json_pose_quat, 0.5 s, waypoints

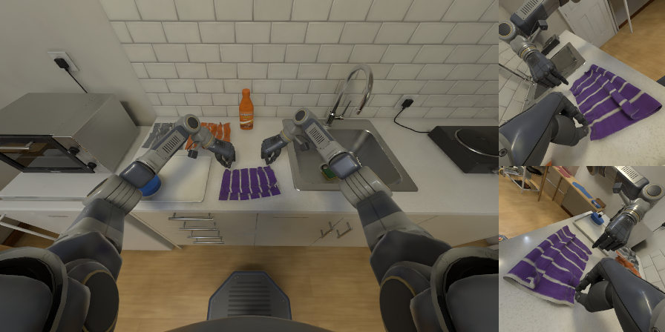R 586 -88 967, -1 3 -100, -14 99 3, 0, tips 13 40 124, 18 52 126, 6 44 69, -10 41 61, -21 40 55. L 566 96 967, 0 -3 -100, 1 100 -3, 0, tips 13 -40 124, 18 -52 126, 6 -44 70, -10 -41 62, -21 -40 56. Base. Head 0 52. Camera 111 0 1540, 62 0 -79, 0 -100 0
{"right": {"position": [0.586, -0.088, 0.967], "rotation": [0.002, 0.072, -0.997, -0.016], "gripper": 0.000, "thumb": [0.013, 0.040, 0.124], "index": [0.018, 0.052, 0.126], "middle": [0.006, 0.044, 0.069], "ring": [-0.010, 0.041, 0.061], "little": [-0.021, 0.040, 0.055]}, "left": {"position": [0.566, 0.096, 0.967], "rotation": [0.001, -0.003, -1.000, 0.014], "gripper": 0.000, "thumb": [0.013, -0.040, 0.124], "index": [0.018, -0.052, 0.126], "middle": [0.006, -0.044, 0.070], "ring": [-0.010, -0.041, 0.062], "little": [-0.021, -0.040, 0.056]}, "base": [0.000, 0.000, 0.000], "head": [-0.001, 0.900]}

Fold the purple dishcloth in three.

{"right": {"position": [0.580, -0.087, 0.941], "rotation": [0.002, 0.072, -0.997, -0.001], "gripper": 0.020, "thumb": [0.014, 0.024, 0.124], "index": [0.015, 0.070, 0.125], "middle": [0.006, 0.043, 0.075], "ring": [-0.009, 0.040, 0.066], "little": [-0.021, 0.039, 0.059]}, "left": {"position": [0.566, 0.091, 0.940], "rotation": [-0.001, -0.003, -1.000, 0.002], "gripper": 0.019, "thumb": [0.014, -0.023, 0.124], "index": [0.015, -0.070, 0.125], "middle": [0.006, -0.044, 0.074], "ring": [-0.010, -0.041, 0.065], "little": [-0.021, -0.039, 0.059]}}
